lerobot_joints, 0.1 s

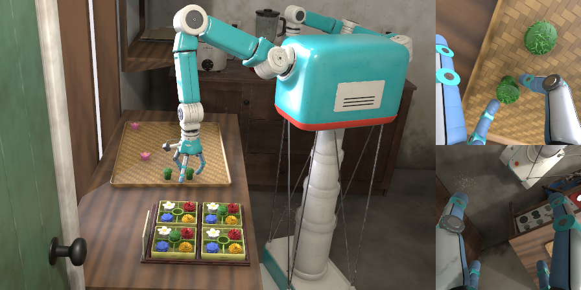R joints 91 19 -57 98 92 -105 7, 353 21 280, 0 0 -100, 0 100 0, 126, tips 0 -73 123, 72 0 123, 0 72 123, -72 0 123. L joints -32 123 -75 124 -86 -19 51, -36 579 39, 1 -1 -100, 55 84 0, 41, tips 0 27 123, 92 0 112, 0 -27 123, -96 0 108. Torso joints 471. Base. Camera -1352 978 792, 84 -32 -43, -33 -94 5
{"right_j1.pos": 90.6, "right_j2.pos": 19.2, "right_j3.pos": -57.3, "right_j4.pos": 98.1, "right_j5.pos": 92.5, "right_j6.pos": -105.4, "right_j7.pos": 6.7, "right_grip.pos": 100, "right_thumb_x.pos": 0.0, "right_thumb_y.pos": -72.6, "right_thumb_z.pos": 123.2, "right_index_x.pos": 72.4, "right_index_y.pos": 0.0, "right_index_z.pos": 123.3, "right_middle_x.pos": 0.0, "right_middle_y.pos": 72.4, "right_middle_z.pos": 123.3, "right_ring_x.pos": -72.4, "right_ring_y.pos": 0.0, "right_ring_z.pos": 123.3, "left_j1.pos": -31.8, "left_j2.pos": 123.3, "left_j3.pos": -74.7, "left_j4.pos": 124.1, "left_j5.pos": -85.9, "left_j6.pos": -19.0, "left_j7.pos": 51.3, "left_grip.pos": 33, "left_thumb_x.pos": 0.0, "left_thumb_y.pos": 27.4, "left_thumb_z.pos": 122.9, "left_index_x.pos": 92.2, "left_index_y.pos": 0.0, "left_index_z.pos": 112.1, "left_middle_x.pos": 0.0, "left_middle_y.pos": -27.3, "left_middle_z.pos": 123.4, "left_ring_x.pos": -96.1, "left_ring_y.pos": 0.0, "left_ring_z.pos": 108.4, "t1.pos": 470.8, "forward.pos": 0.0, "left.pos": 0.0, "turn_left.pos": 0.0}

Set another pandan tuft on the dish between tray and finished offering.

{"right_j1.pos": 90.6, "right_j2.pos": 19.2, "right_j3.pos": -57.3, "right_j4.pos": 98.1, "right_j5.pos": 92.5, "right_j6.pos": -105.4, "right_j7.pos": 6.7, "right_grip.pos": 100, "right_thumb_x.pos": 0.0, "right_thumb_y.pos": -72.5, "right_thumb_z.pos": 123.2, "right_index_x.pos": 72.3, "right_index_y.pos": 0.0, "right_index_z.pos": 123.3, "right_middle_x.pos": 0.0, "right_middle_y.pos": 72.3, "right_middle_z.pos": 123.3, "right_ring_x.pos": -72.3, "right_ring_y.pos": 0.0, "right_ring_z.pos": 123.3, "left_j1.pos": -31.8, "left_j2.pos": 123.3, "left_j3.pos": -74.7, "left_j4.pos": 124.1, "left_j5.pos": -85.9, "left_j6.pos": -19.0, "left_j7.pos": 51.4, "left_grip.pos": 27, "left_thumb_x.pos": 0.0, "left_thumb_y.pos": 23.4, "left_thumb_z.pos": 122.9, "left_index_x.pos": 95.5, "left_index_y.pos": 0.0, "left_index_z.pos": 108.7, "left_middle_x.pos": 0.0, "left_middle_y.pos": -21.3, "left_middle_z.pos": 123.4, "left_ring_x.pos": -96.2, "left_ring_y.pos": 0.0, "left_ring_z.pos": 108.3, "t1.pos": 470.8, "forward.pos": 0.2, "left.pos": 0.0, "turn_left.pos": 0.0}
